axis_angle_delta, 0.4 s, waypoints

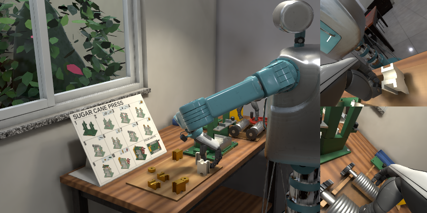R 373 -276 93, -1 0 -100, 100 8 -1, 66, tips 15 6 124, 21 87 125, 4 88 125. L 325 215 27, 3 -4 -100, 86 51 0, 10, tips 15 -34 124, 22 -58 126, 4 -60 125. Base. Camera -343 1433 647, 58 -77 -26, -80 -60 -2

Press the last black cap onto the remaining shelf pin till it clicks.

right rotation: -0.10 0.23 0.97 0.2; gripper: 6.7; thumb: 0.0 0.0 0.0; index: 0.0 0.0 0.0; middle: 0.0 0.0 0.0
left position: 0.0 0.0 0.2; rotation: -0.46 0.83 0.33 0.3; gripper: 0.0; thumb: 0.2 -1.1 -0.3; index: -0.2 0.8 -0.3; middle: 0.0 0.3 -0.1
base: 0.0 0.0 0.0
